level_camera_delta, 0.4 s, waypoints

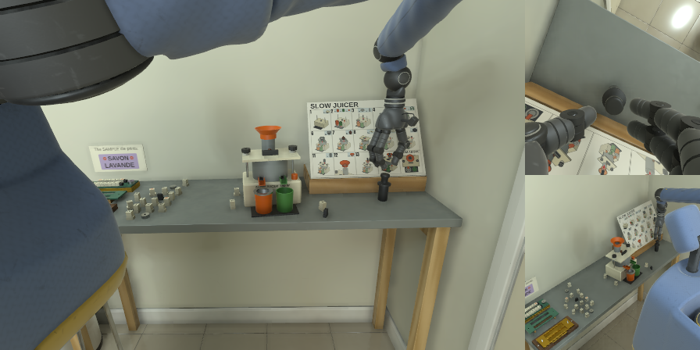R 412 282 901, 0 100 0, -93 0 -37, 38, tips 0 -31 176, 15 30 178, -15 30 178. Base. Camera 426, -1 33 94, 100 4 0

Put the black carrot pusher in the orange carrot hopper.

R499545502500501501499t500500500i500500500m500501500 B500500500
